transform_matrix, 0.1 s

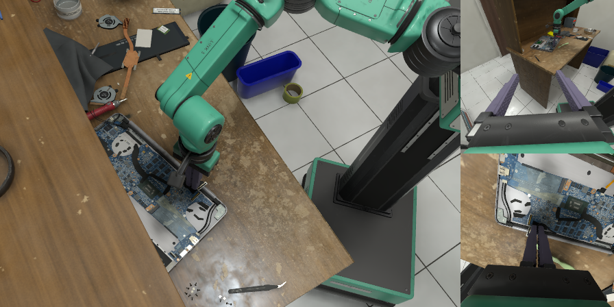R 263 -549 37, 3 -2 -100, -29 -96 1, 3. L 457 85 254, -4 -94 -34, -100 3 6, 80. Camera 645 -463 878, -49 -3 -87, -24 97 10
right matrix: 0.957 -0.289 0.027 0.263 -0.289 -0.957 -0.016 -0.549 0.031 0.008 -0.999 0.037; gripper: 0.003
left matrix: 0.047 -0.998 -0.045 0.457 -0.344 0.026 -0.939 0.085 0.938 0.060 -0.342 0.254; gripper: 0.080

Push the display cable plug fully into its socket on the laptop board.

right matrix: 0.954 -0.298 0.027 0.253 -0.297 -0.955 -0.016 -0.543 0.031 0.007 -0.999 0.036
left matrix: 0.047 -0.998 -0.044 0.456 -0.343 0.026 -0.939 0.085 0.938 0.059 -0.341 0.254
